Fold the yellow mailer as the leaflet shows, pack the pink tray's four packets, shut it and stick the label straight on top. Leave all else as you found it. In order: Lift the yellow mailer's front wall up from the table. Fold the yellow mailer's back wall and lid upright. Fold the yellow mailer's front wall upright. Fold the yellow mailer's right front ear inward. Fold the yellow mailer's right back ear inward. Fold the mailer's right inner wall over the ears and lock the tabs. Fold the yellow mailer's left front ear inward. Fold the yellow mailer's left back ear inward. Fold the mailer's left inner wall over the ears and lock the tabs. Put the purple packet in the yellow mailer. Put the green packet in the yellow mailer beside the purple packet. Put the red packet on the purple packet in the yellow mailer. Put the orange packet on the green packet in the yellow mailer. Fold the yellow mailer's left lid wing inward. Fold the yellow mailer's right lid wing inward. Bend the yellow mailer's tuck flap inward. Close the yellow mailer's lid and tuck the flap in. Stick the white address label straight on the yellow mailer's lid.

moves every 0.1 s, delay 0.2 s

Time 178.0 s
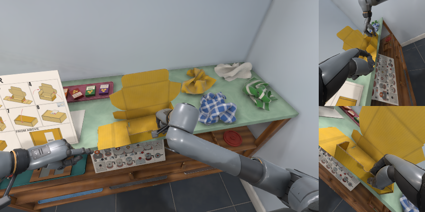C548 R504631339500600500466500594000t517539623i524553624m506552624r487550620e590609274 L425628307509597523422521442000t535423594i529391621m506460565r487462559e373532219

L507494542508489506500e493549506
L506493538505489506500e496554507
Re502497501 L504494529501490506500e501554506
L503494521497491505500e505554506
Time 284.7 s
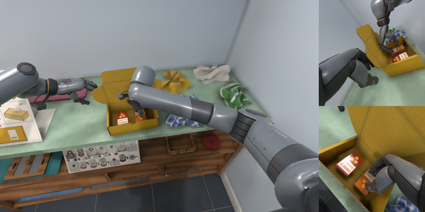C547 R478630365510597478460524589031t517522624i526569624m506570624r485569621e563589310 L427616367533592522423540451032t516477624i526430624m506429624r485429621e378562262

Ri500504502 L524503488503494496500e494493488
L524500496500490499500i500499500e496483495
Rm500502501r500504500 L522498501498487501500e498471502
Ri501506501 L521497504499485502500i500498500
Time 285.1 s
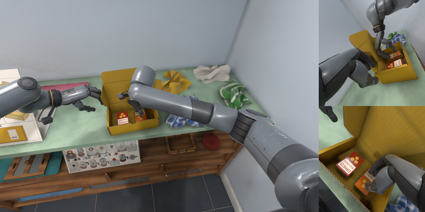C547 R478630365510597478461524589030t517522624i525568624m506570624r485570621e563589310 L435617361537589528429546447031t516477624i526431625m506429624r485429621e375561257

Ri501507501 L521498507500487500500
Rr500503501 L519498510501490498500m500498501
Ri501508501r500501501 L516500512502491498500
Rr500499500 L510499514502491500500m500496502
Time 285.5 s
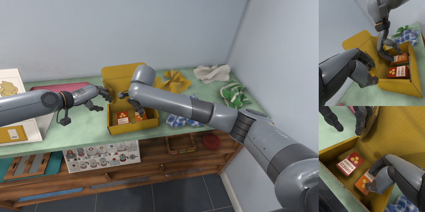C547 R478630365510597478460524589030t517522624i525568624m506570624r485573621e563589311 L443616362531589533441545433030t516477624i526429625m506432624r485429621e376546260

Ri501509502m500502501r500497500 L506499517501492502500
L503499516500494502500m500497501r500497501e522478522
Ri501509502m500502501 L502500511500497501500m500497500e514487513
Ri501510501 Lr500496501
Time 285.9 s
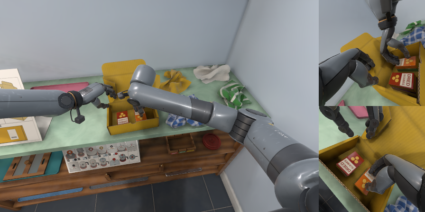C547 R478630365510597478460524588031t517522624i525569625m506571625r485571621e562589311 L447616368527588539451547427032t516477624i526429625m506429625r486432621e388528274

Lr500496501
Lr500496500
Lm500500499r500495500
hold
Ri501510502 Lm500501500
L499499498499500501500
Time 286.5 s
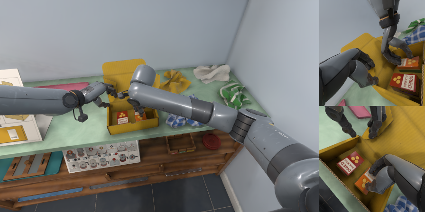C547 R478630365510597478460524588032t517522624i526569624m506571625r485571621e563589311 L447616368526588539451547426033t516477624i526429625m506428624r485431621e389527275

L498497485497500503500r500495501
Ri501511501 L496496474495500504500m500501500
Rm500501500 L495496466494501504500
L495497470495501503500r500502500
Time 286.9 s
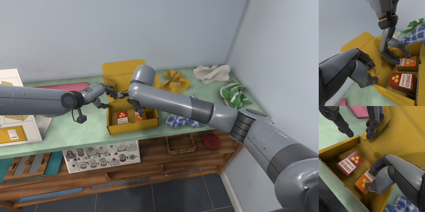C547 R478629365510597478460524588031t517522624i526569625m506571625r485571621e563589310 L446615363524590537451544425032t516477624i526429625m506429625r485426621e389521272

Ri501511502 L497499483497500502500r500503500
Rm500500501 L499500496
Ri501511502
L499501502499501501500
